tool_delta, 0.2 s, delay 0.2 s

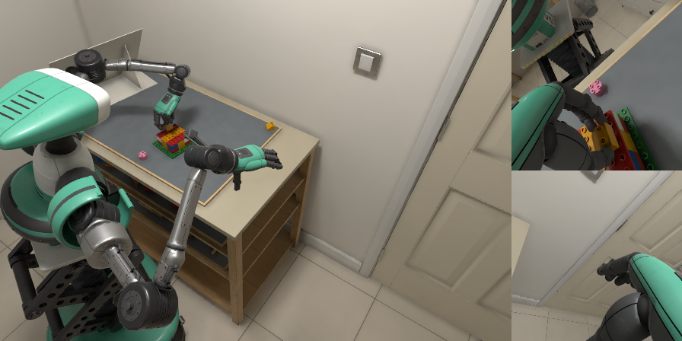R 12 741 688, 22 96 16, 78 -27 56, 96, tips 15 -12 123, 21 106 124, 4 106 125, -13 107 122, -28 104 102. L -334 975 1167, 0 100 -1, 66 0 75, 26, tips 16 -26 124, 24 -67 126, 7 -67 125, -10 -43 56, -22 -42 51. Base. Camera 1071, 1 73 69, 100 -2 0

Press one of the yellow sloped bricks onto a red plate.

R500500500 L501500502500500500485t503474491i498515496m499512496r500500500l500500500
